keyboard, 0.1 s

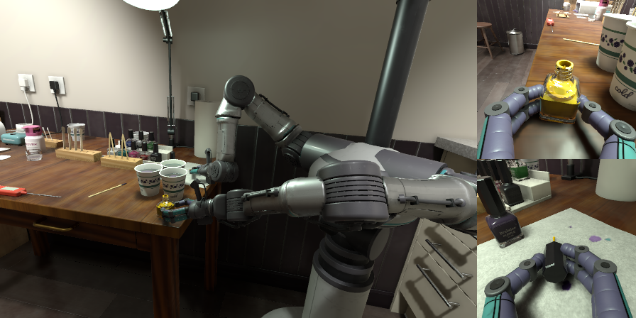R -123 280 744, -58 29 76, 80 0 60, 12, tips 0 -15 95, 8 9 97, -8 8 97. L -140 278 471, -95 24 21, 22 0 98, 25, tips 0 21 95, 8 -15 95, -8 -15 95. Camera 1047, 2 30 95, 100 -7 0

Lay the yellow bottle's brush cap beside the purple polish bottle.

R> x12 thumb 0 -4 2 index 0 4 1 middle 0 4 1 L> r1 x15 thumb 0 18 14 index 0 -15 10 middle 0 -14 9
